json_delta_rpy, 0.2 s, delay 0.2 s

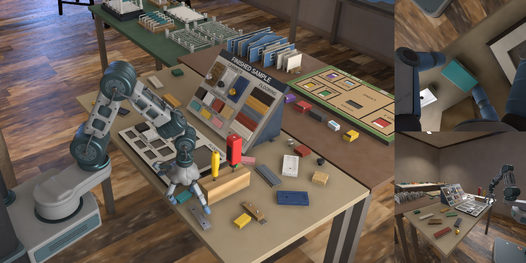R 436 -194 22, 0 9 -100, 100 0 0, 67, tips 0 -43 157, 124 0 138, 0 43 157, -124 0 138. Base. Camera -344 -1077 1137, 57 59 -58, 71 -70 -1

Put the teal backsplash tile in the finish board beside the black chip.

{"arm": {"grip": 0.31, "thumb": {"thumb_x": 0.0, "thumb_y": 6.9, "thumb_z": 0.2}, "index": {"index_x": -1.3, "index_y": 0.0, "index_z": 0.8}, "middle": {"middle_x": 0.0, "middle_y": -7.8, "middle_z": -0.9}, "ring": {"ring_x": 0.3, "ring_y": 0.0, "ring_z": 1.3}}}
